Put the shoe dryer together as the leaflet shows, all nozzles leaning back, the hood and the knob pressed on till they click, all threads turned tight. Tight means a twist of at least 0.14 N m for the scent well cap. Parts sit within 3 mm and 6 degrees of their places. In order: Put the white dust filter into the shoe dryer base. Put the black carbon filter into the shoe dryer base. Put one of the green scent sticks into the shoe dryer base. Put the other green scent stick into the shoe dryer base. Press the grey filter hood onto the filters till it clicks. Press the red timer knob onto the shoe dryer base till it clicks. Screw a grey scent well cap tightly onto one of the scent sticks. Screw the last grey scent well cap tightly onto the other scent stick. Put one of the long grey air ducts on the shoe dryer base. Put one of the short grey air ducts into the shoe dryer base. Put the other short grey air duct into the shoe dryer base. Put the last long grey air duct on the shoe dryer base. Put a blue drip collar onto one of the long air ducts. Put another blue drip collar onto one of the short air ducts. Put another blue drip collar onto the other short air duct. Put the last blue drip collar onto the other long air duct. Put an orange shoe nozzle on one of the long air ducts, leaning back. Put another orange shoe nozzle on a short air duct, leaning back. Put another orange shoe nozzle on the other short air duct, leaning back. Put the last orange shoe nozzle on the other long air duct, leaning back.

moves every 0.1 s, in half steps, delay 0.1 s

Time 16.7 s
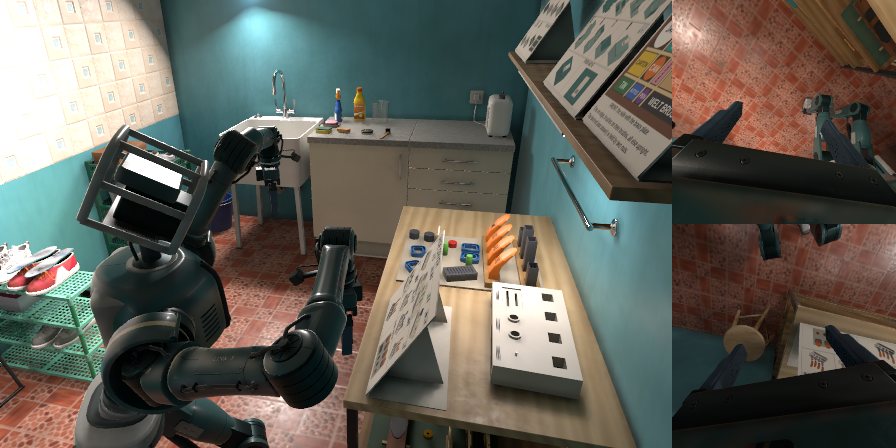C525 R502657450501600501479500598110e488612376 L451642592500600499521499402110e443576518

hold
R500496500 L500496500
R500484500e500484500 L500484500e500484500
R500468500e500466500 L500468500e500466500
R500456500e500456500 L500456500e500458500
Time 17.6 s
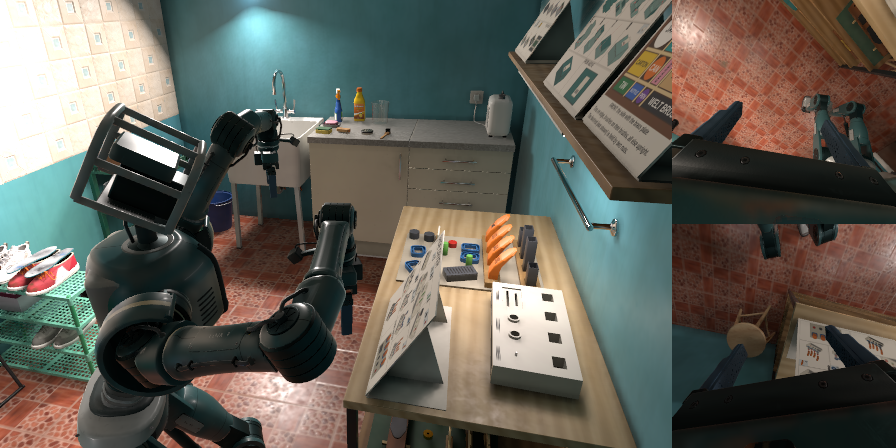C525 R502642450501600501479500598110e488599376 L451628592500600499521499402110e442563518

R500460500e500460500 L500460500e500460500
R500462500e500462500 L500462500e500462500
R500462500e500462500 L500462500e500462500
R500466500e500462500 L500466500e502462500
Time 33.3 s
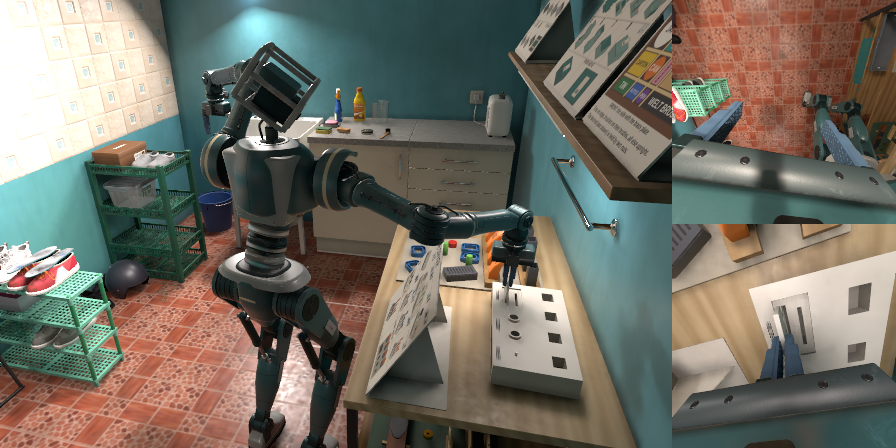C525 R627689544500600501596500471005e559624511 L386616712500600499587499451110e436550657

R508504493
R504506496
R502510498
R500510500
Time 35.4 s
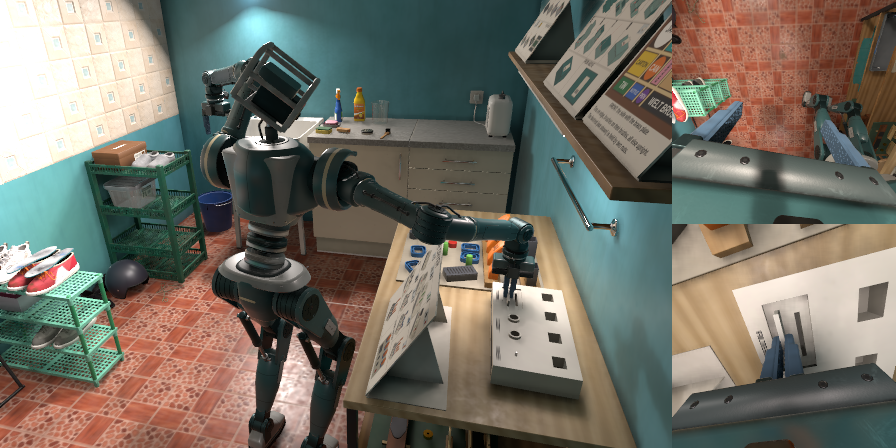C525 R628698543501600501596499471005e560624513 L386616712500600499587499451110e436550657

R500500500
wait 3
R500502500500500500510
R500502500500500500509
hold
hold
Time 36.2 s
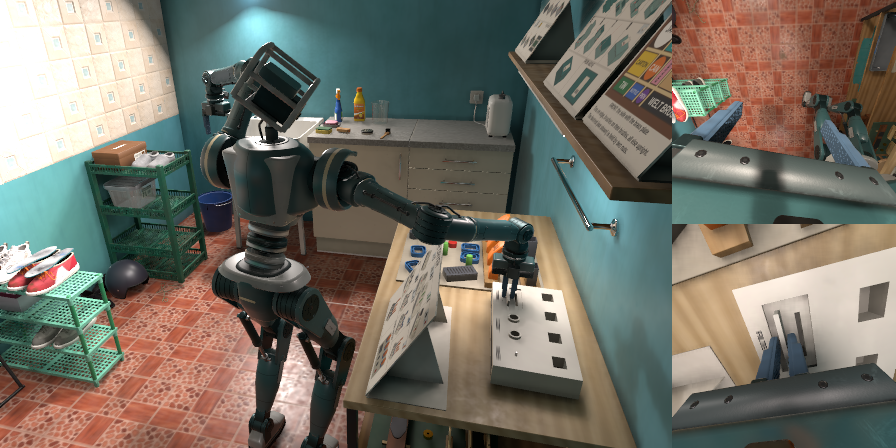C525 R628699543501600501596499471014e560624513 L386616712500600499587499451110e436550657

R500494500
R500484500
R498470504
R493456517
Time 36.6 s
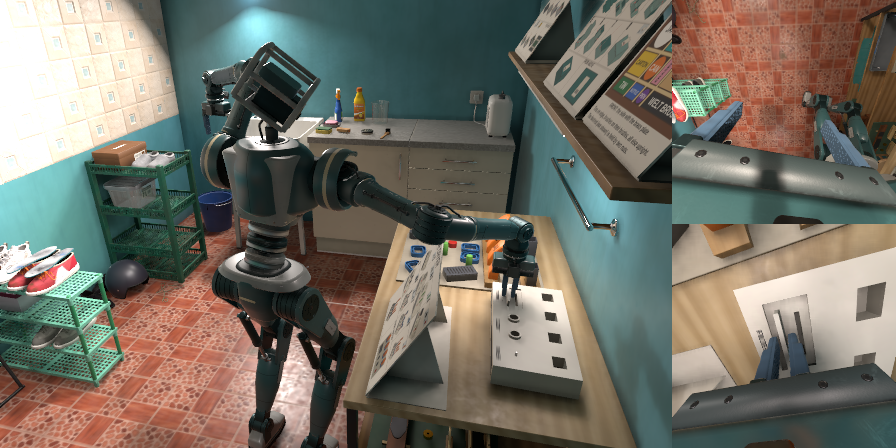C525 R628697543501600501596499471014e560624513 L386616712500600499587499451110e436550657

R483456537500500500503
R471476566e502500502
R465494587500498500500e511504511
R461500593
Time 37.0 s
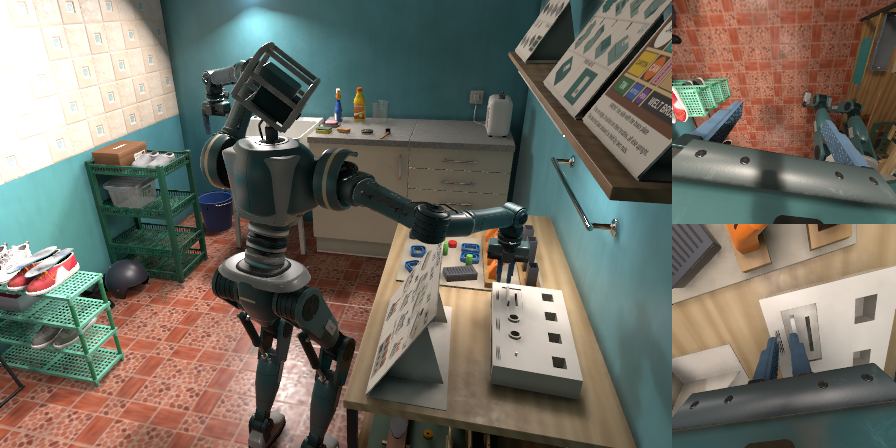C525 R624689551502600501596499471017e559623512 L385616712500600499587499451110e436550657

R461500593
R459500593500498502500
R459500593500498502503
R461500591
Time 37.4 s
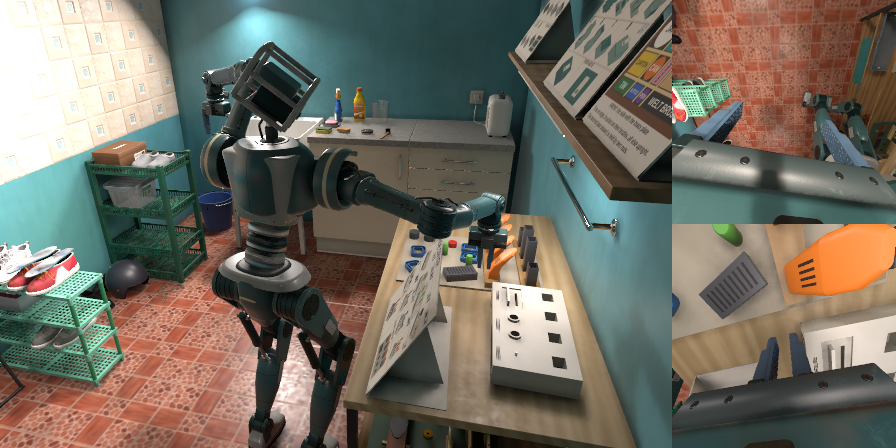C525 R615689575501600501596499473017e566620519 L386616712500600499587499451110e436549657

R461500593500498500500
R461500593
R459500593
R461500591
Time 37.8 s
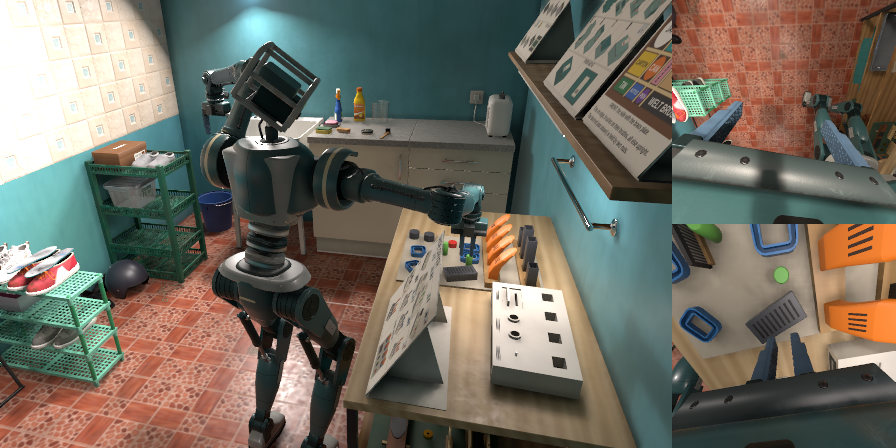C525 R607689593501600500596499474020e573617527 L386616712500600499587499451110e436549657

R461500591500498500500
R461498593
R463500591500498500503e526478580
R466502585e520478579
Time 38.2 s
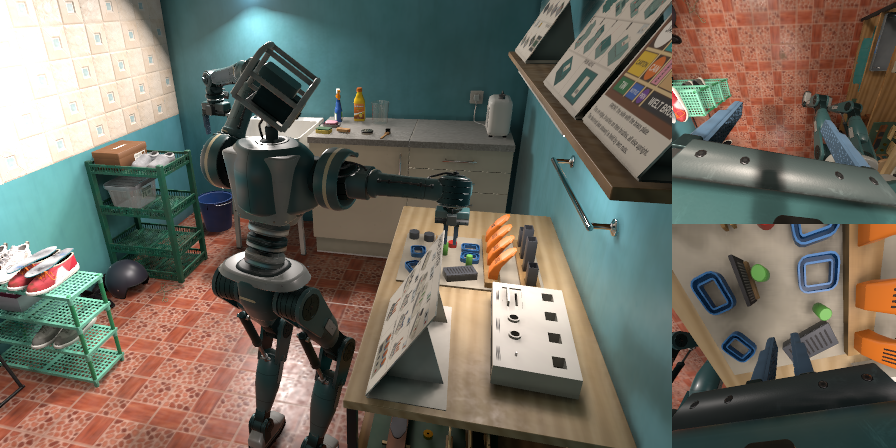C525 R597689617501600500597499475020e582612548 L386616712500600499587499451110e436549657

R473508568e513484565
R485526537
R493536515
R500532502
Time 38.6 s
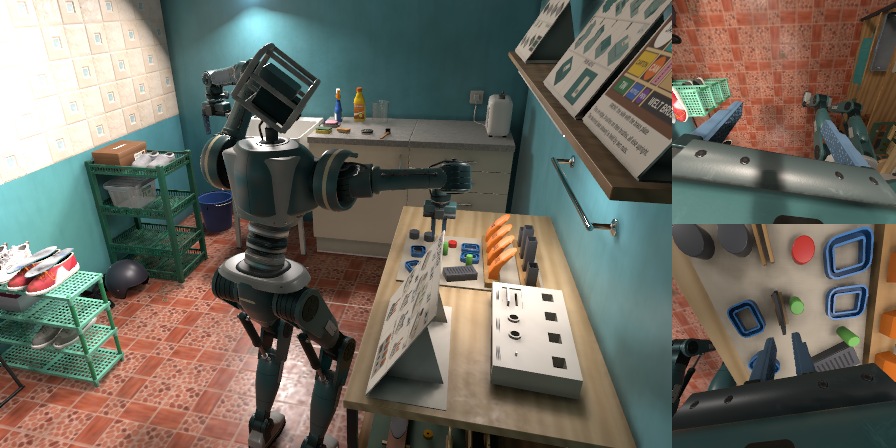C525 R591693629501600500597499475023e584610559 L385616712500600499587499451110e436550657

R502518500
hold
hold
R500508502
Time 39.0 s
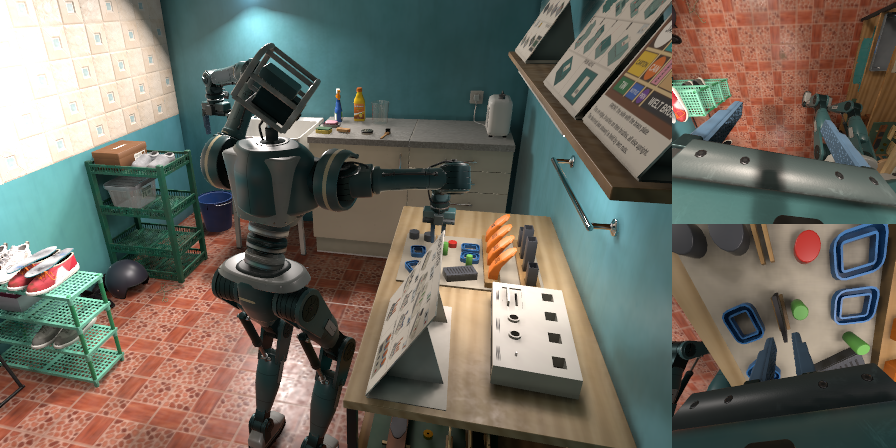C525 R592697629501600501597499475023e584611560 L386616712500600499587499451110e436550657

R500518502
R500526500
R502526500
R502520502502500500500
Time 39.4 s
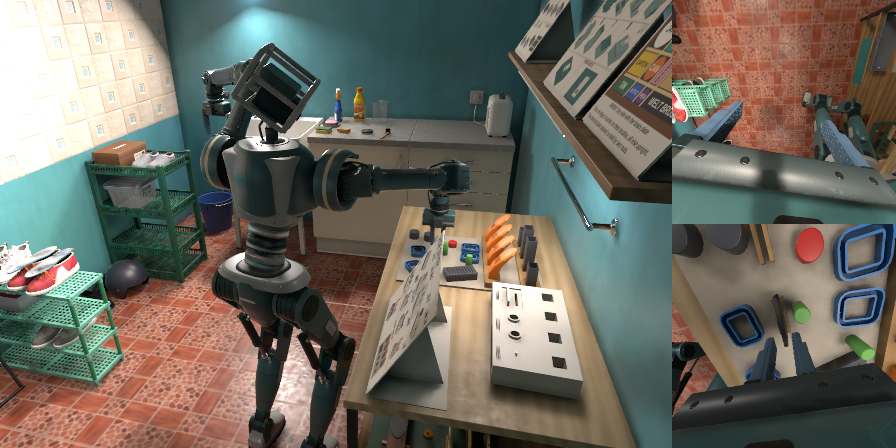C525 R592701629501600501597499475023e584612562 L386616712500600499587499451110e436550657

R500512500e502512498
R500506500e502510496
Re500502500
hold
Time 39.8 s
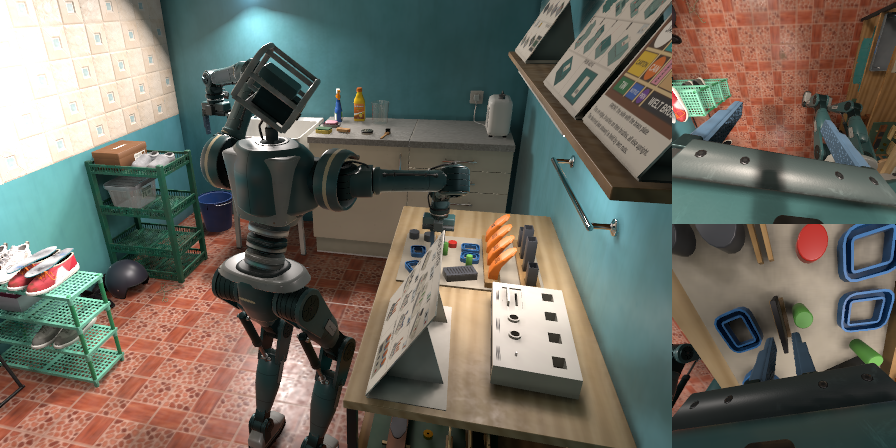C525 R592704629501600501597499475023e584614562 L386616712500600499587499451110e436550657

R500500500500500500477
hold
hold
hold
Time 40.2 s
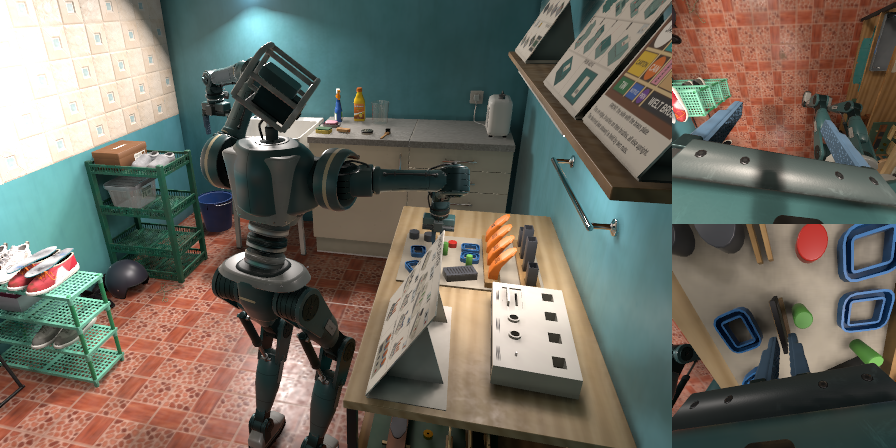C525 R592704629501600501597499475006e584614562 L386616712500600499587499451110e436550657

hold
hold
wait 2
R500484500
R500464500
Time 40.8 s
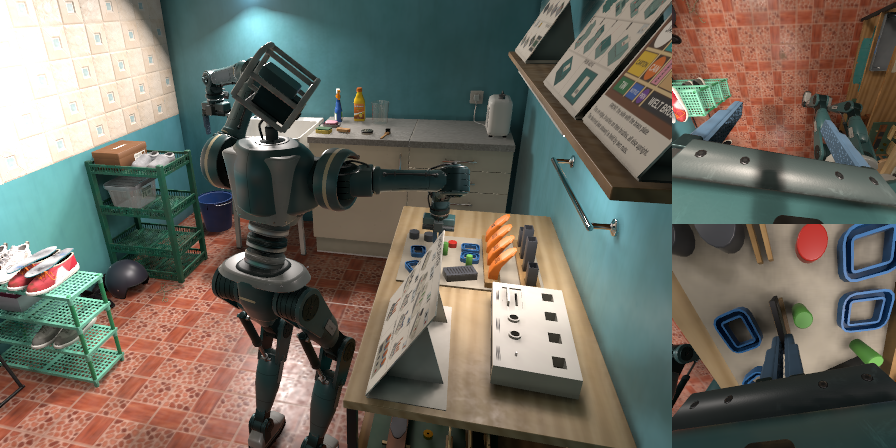C525 R592702629501600501597499475005e584613561 L386616712500600499587499451110e436550657

R500442500
R500428496
R510428473
R522438448
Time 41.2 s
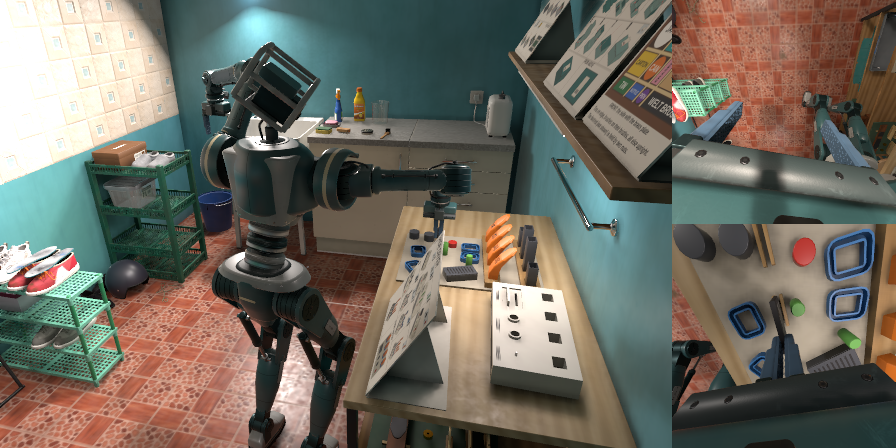C525 R593688627502600502597499475005e583611554 L385616712500600499587499451110e436550657

R532462423
R539486409
R541498403
R541500403498502500500
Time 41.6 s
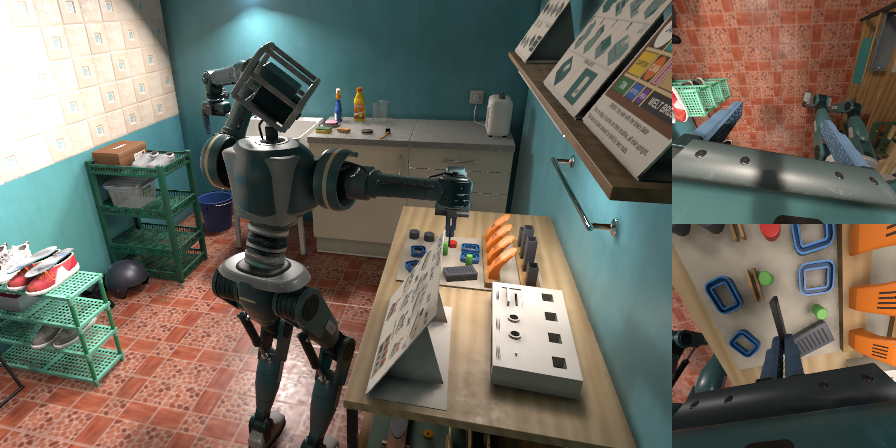C525 R601682608501600502597499475005e577614536 L386616712500600499587499451110e436550657

R543500402
R543498402500502500500
R542498400e459520443
R541498403e462522453
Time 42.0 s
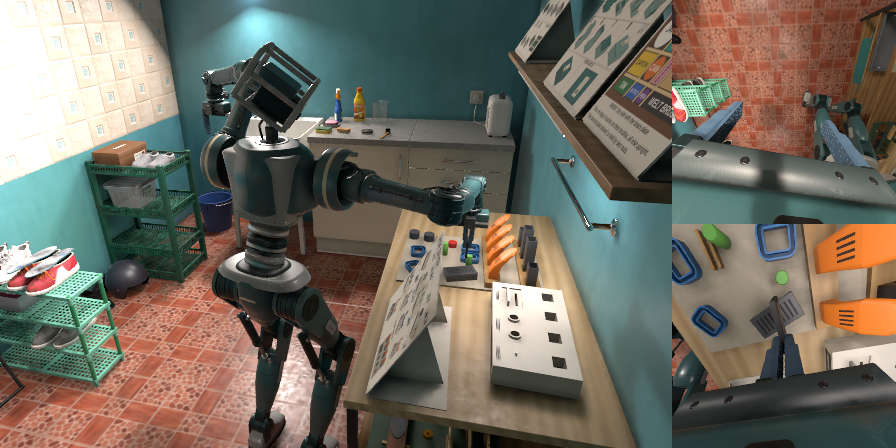C525 R611682585501600501596499473005e569619522 L386616712500600499587499451110e436550657

R541498405498502500500e467520462
R543498404
R543498402
R542498400500502500500
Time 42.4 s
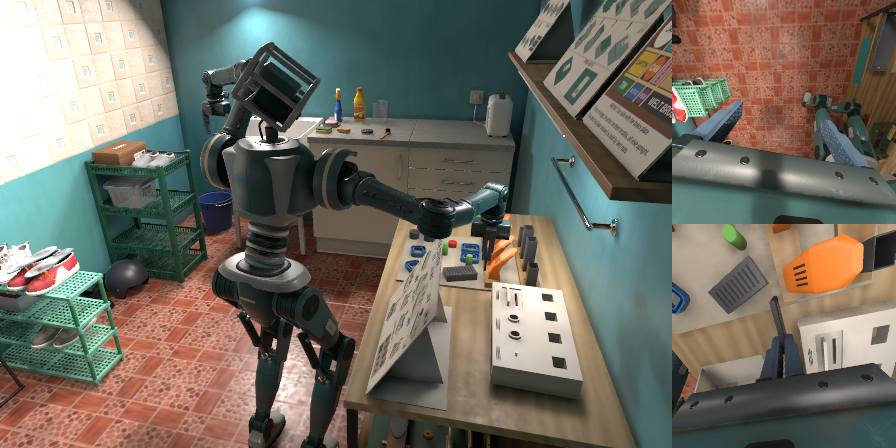C525 R620681563501600501596499473005e562622514 L386616712500600499587499451110e436550657

R543498404e481508483
R543498404e489508491
R539498411498502498500e494502494
R534504421e498498498
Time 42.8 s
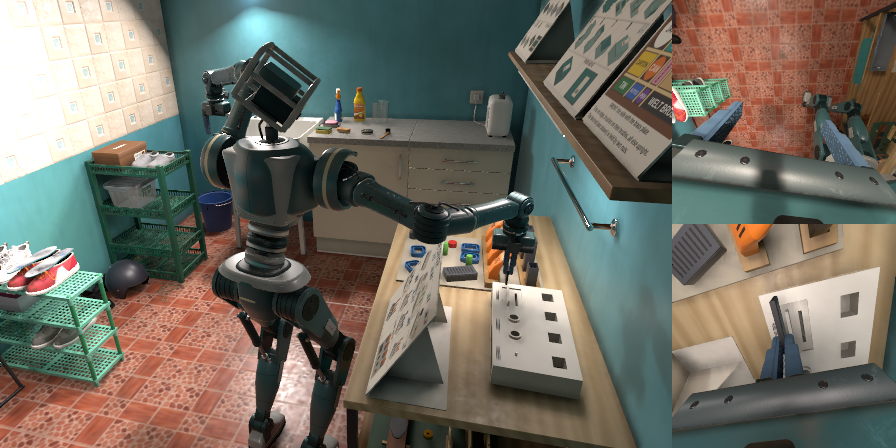C525 R629681542501600501596499471005e559623512 L386616712500600499587499451110e436550657

R522520450e500504502
R510536479e502504504
R504534494
R500522500
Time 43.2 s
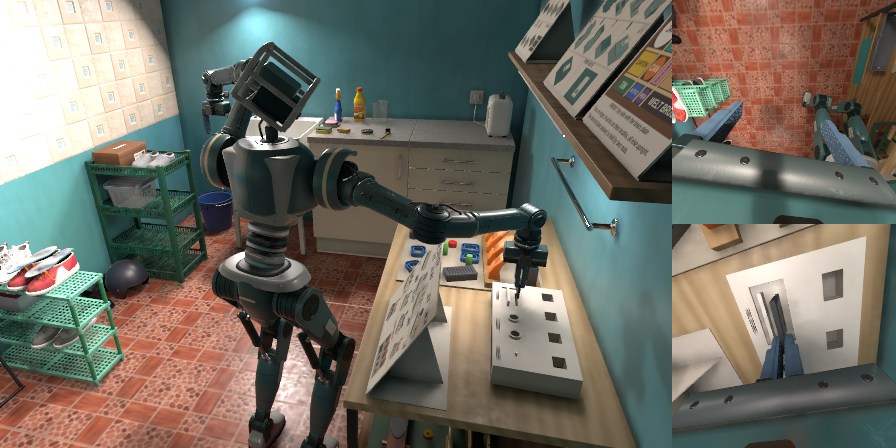C525 R632687535501600500596499471005e560623513 L386616712500600499587499451110e436549657

R500510502
hold
R500500500
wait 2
R498504500502500502500
R498508500502500504500
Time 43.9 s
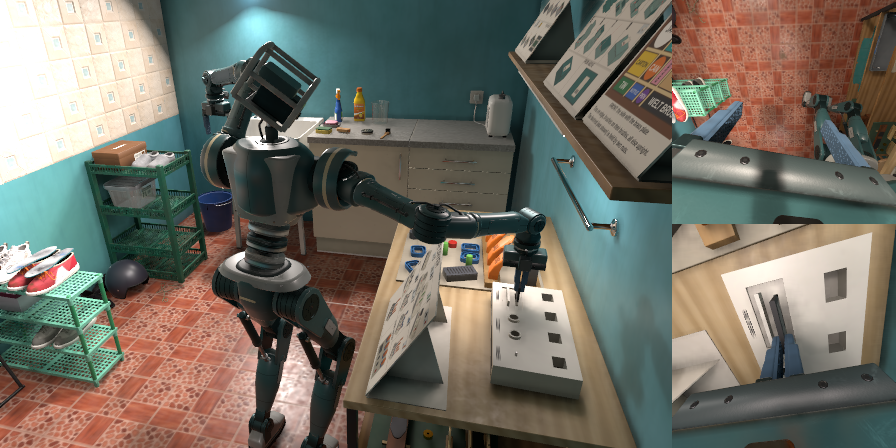C525 R632688535501600500596499471005e560623513 L386616712500600499587499451110e436549657

R500510502
R500510502
R500510500
R500510498
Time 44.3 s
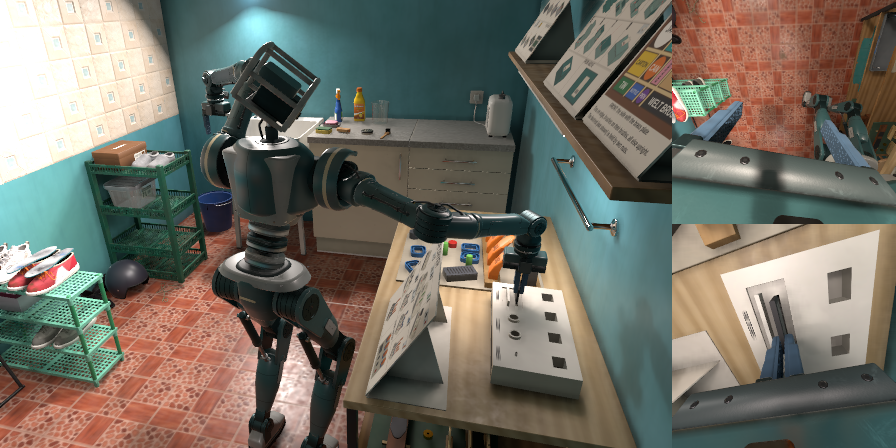C525 R632690536500600501596501471005e561623513 L386616712500600499587499451110e436549657

R500510500
R500514500
R502502500
hold
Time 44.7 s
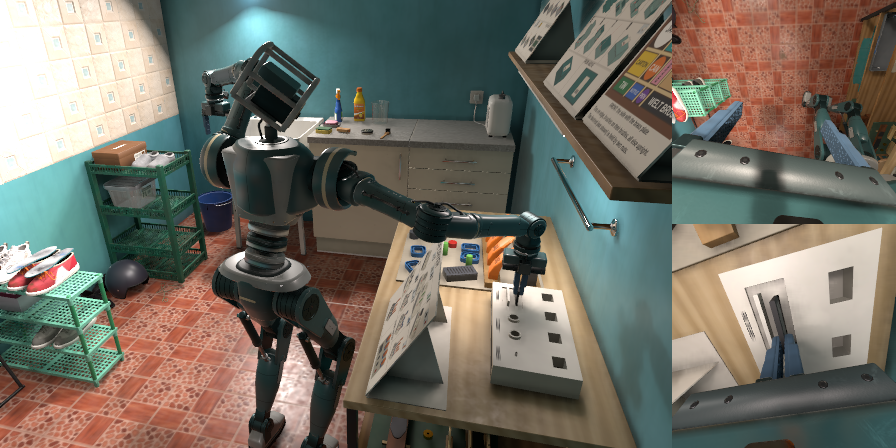C525 R632691535500600501596500471005e561623514 L385616712501600499587499451110e436549657

R500502500
hold
hold
hold
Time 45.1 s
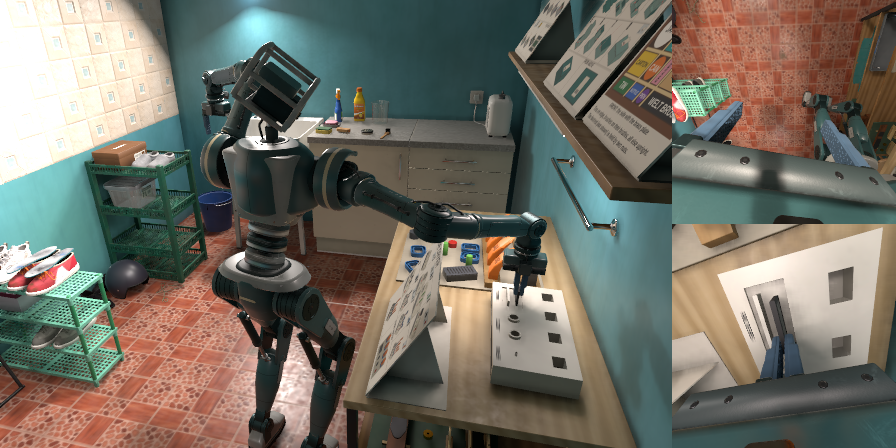C525 R632691535500600501596500471005e561623514 L385616712500600499587499451110e436550657

hold
R500502500
R500506500
R500510500
R498512500
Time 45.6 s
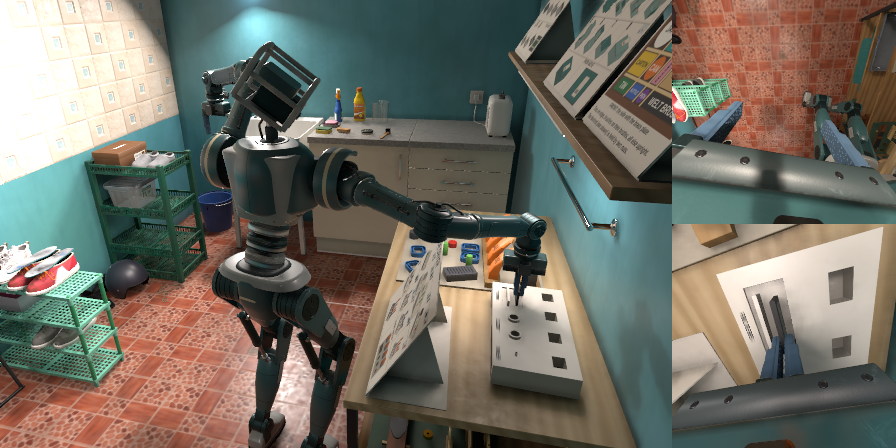C525 R632693535500600501596500471005e561623514 L386616712500600499587499451110e436549657

R498510500
R498510500
R498510500
R500508500
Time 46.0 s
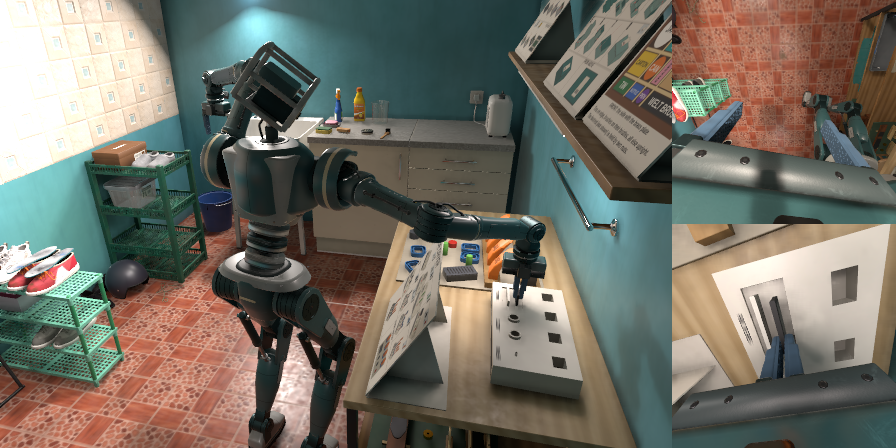C525 R632695535500600501596500471005e561623514 L386616712500600499587499451110e436549657

R500508500
R500510500
R500510500
R498510502
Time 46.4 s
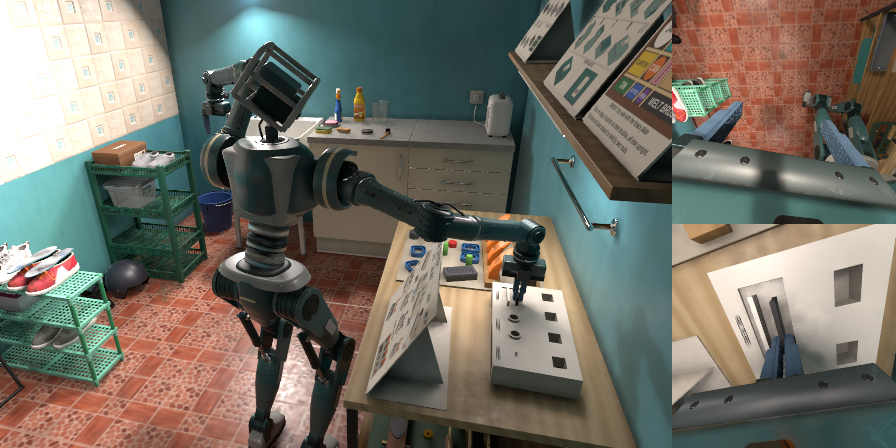C525 R632697535500600501596500471005e562623514 L386616712500600499587499451110e436549657

R498508502
R500510500
R500510500
R500508500
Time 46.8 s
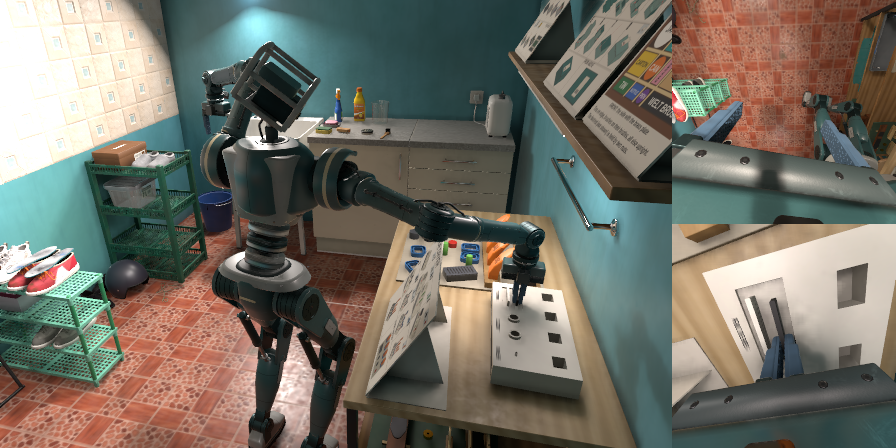C525 R632699535500600501596500471005e562623515 L386616712500600499587499451110e436549657

R498508500
hold
hold
R502502500500500500500
hold
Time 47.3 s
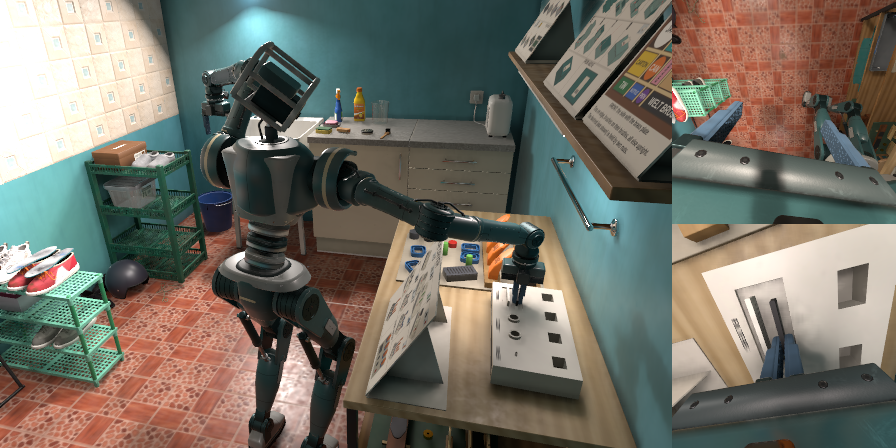C525 R632699535500600501596500471005e562623515 L385616712500600499587499451110e436549657

hold
hold
R500500500500500500500
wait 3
R500500500500500500510
R500500500500500500509
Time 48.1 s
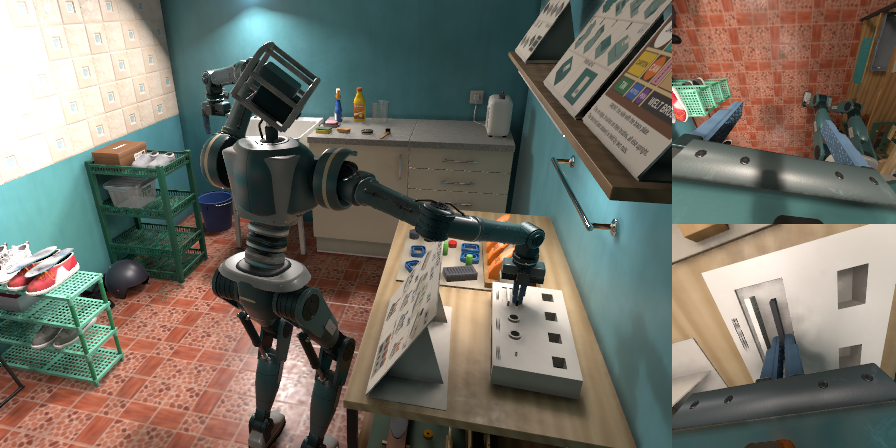C525 R632699535500600500596500471008e562623515 L385616712500600499587499451110e436549657

hold
hold
hold
R500490500
R500476500
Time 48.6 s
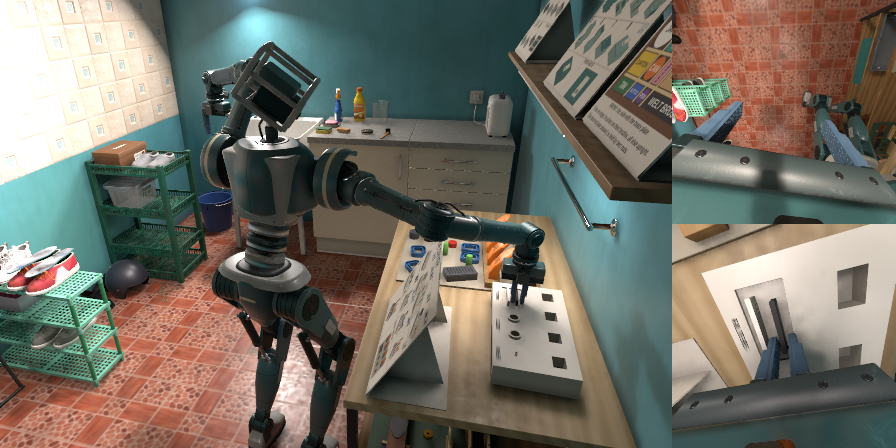C525 R632699535500600500596500471014e562623515 L386616712500600499587499451110e436549657

R498454502
R495434510500502502504
R485446543500504502500e494498494
R476474578500504500504e502502502
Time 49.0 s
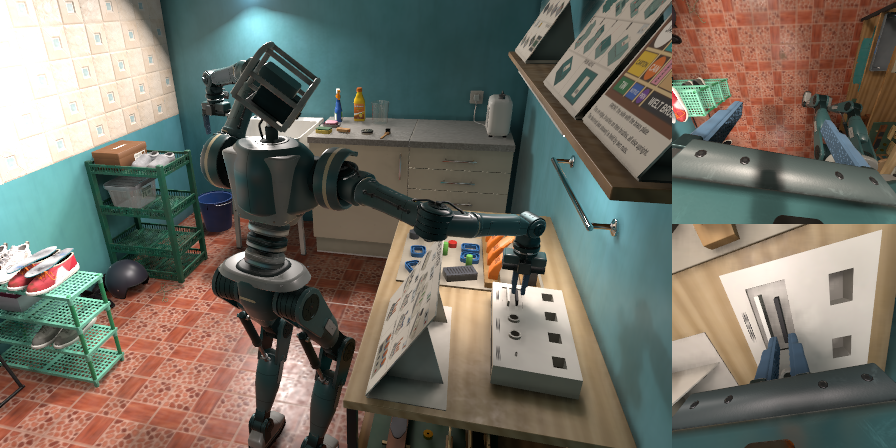C525 R631687538500600501595501470018e561622513 L385616712500600499587499451110e436549657

R471492597500506500500e513498511
R468498601500506500503e515494515
R468500603500506500500e522494522
R468502601500506502503
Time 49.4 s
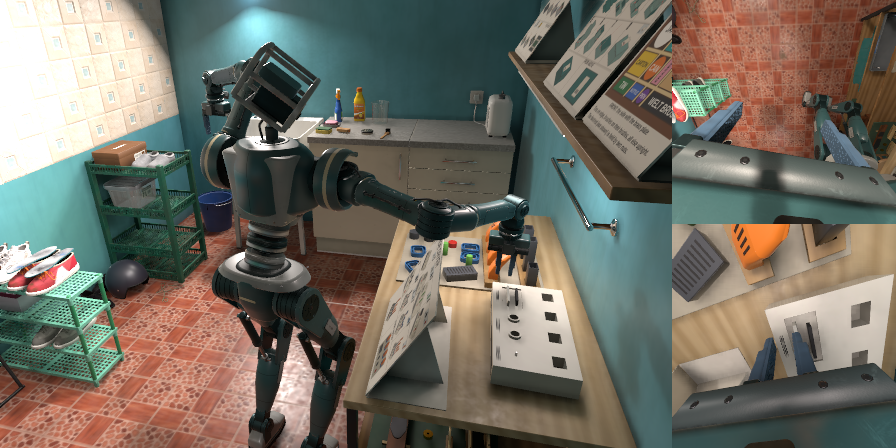C525 R625685559500600501594500466024e564621516 L385616712500600499587499451110e436549657

R468502601500506502500
R468500601500506500503
R470498599500506500500
R470500599500506500500
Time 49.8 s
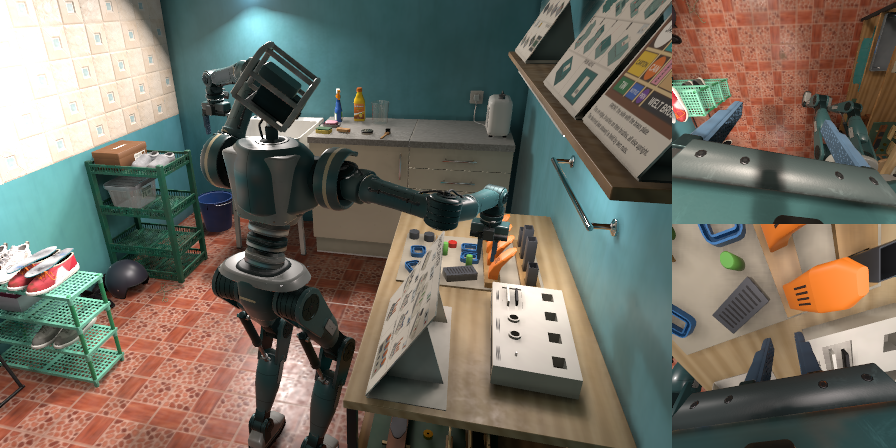C525 R617686582500600500592500462030e571617525 L386616712500600499587499451110e436549657

R470500599500506500500
R469500597500506500504
R470500599502506500500
R470500601502506500500
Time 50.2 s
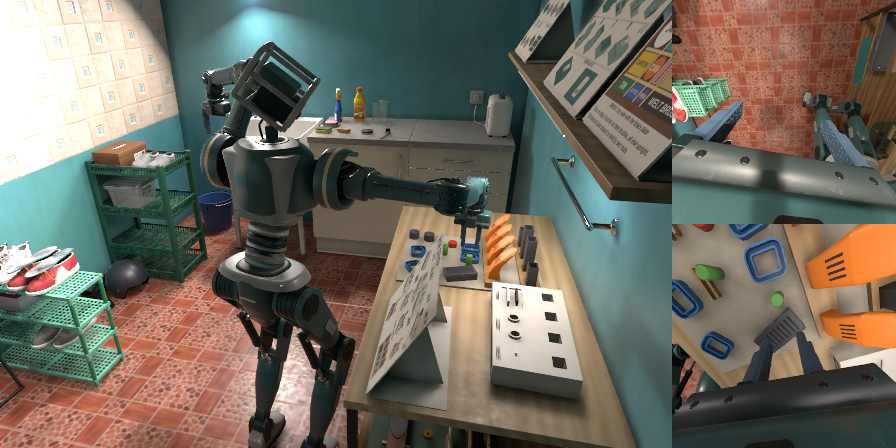C525 R611686601500600500591500458034e577614535 L386616712500600499587499451110e436549657

R470498601500506500500
R471500597500506500504e521482585
R473510590500506500500e517484585
R478522578e510494577
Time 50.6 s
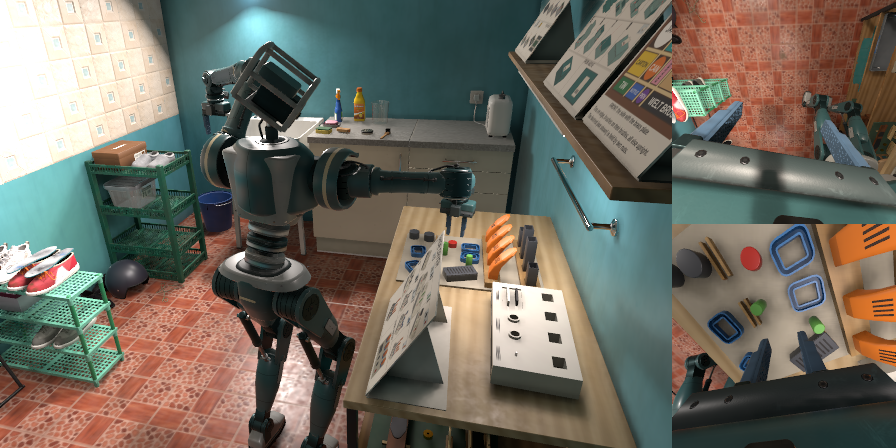C525 R604686626500600501588500453038e584610558 L386616712500600499587499451110e436549657

R485538545500502500500e504500550
R497546514
R500538500
R500526498
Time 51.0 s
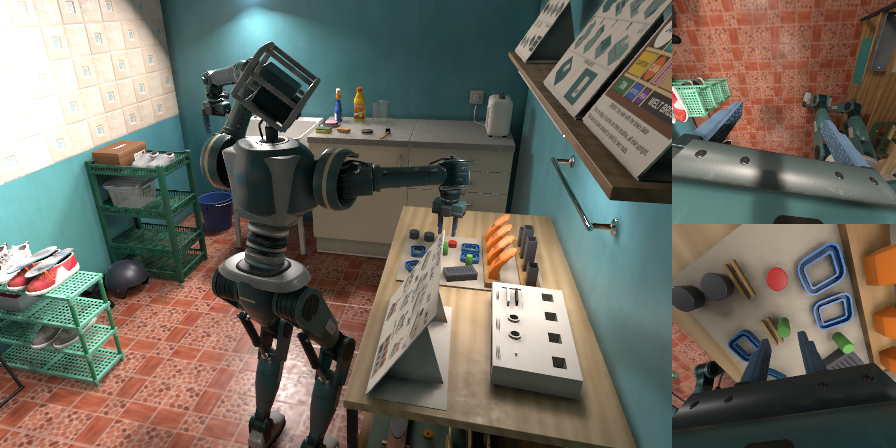C525 R601695634500600500588500452038e584611566 L385616712500600499587499451110e436550657

R500512500
hold
hold
R498514500502500498500
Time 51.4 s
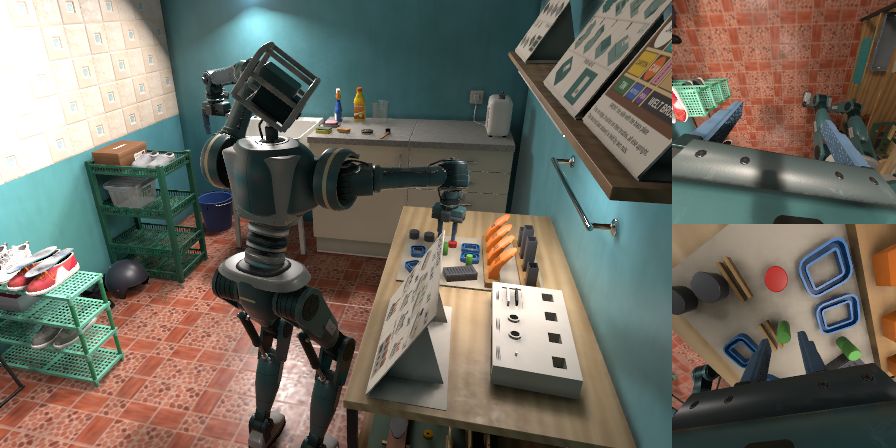C525 R601697634500600500588500452038e584612567 L385616712500600499587499451110e436550657

R498528500
R498528498
R500520500
R500512500
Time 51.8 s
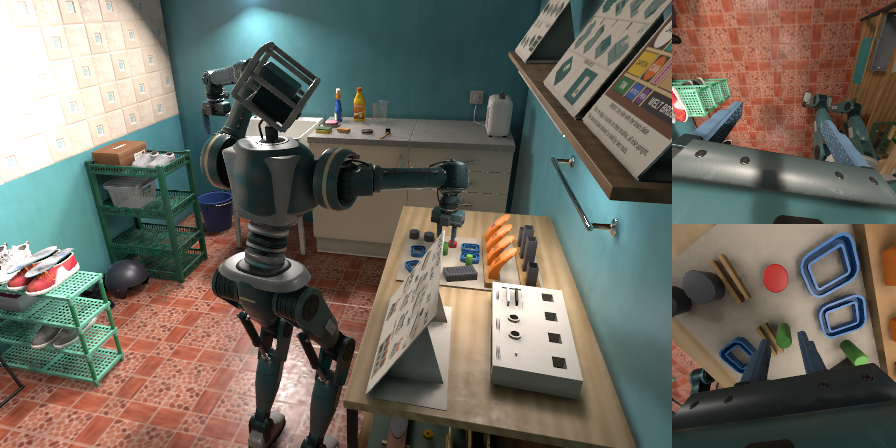C525 R601702634501600501588500452038e584614568 L386616712500600499587499451110e436550657

hold
hold
R500498500500502500462
hold
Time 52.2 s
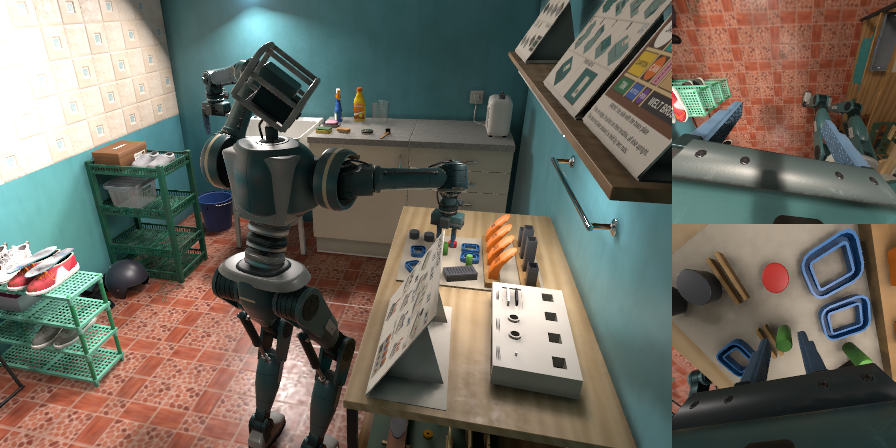C525 R600703634501600501588500452038e584614568 L386616712500600499587499451110e436550657

R500500500
hold
hold
hold
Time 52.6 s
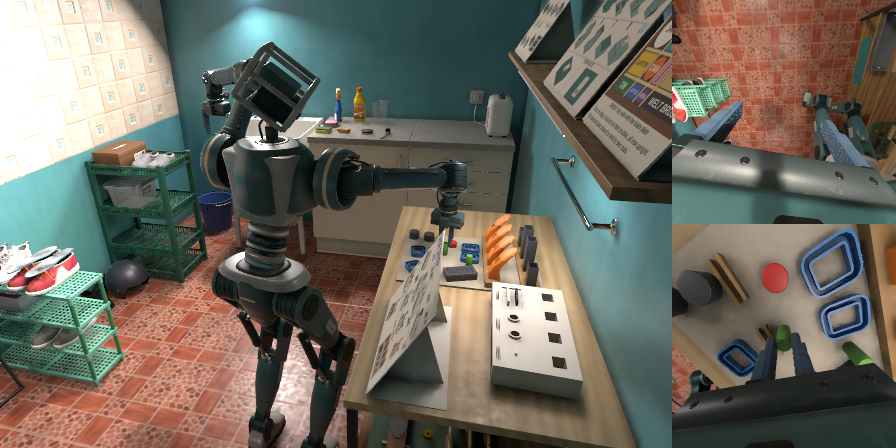C525 R600703634501600501587500451020e584614568 L385616712500600499587499451110e436550657

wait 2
R500484500
R502468496
R504458470
R505458439
